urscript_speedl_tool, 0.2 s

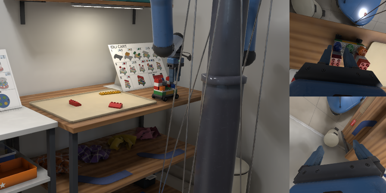R 457 352 1887, 0 100 0, -100 0 -1, 94. L 183 379 1910, 0 100 0, -69 0 -72, 39. Base. Camera 487, 1 25 97, 100 -4 0

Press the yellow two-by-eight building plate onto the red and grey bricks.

speedl(in_tool([0.000, 0.000, 0.000, 0.00, 0.00, 0.00]), a=5) # right
rq_move(0) # right
speedl(in_tool([-0.008, 0.008, -0.113, 0.00, -0.01, 0.04]), a=5) # left
rq_move(148) # left
set_base([0.000, 0.000, 0.00])
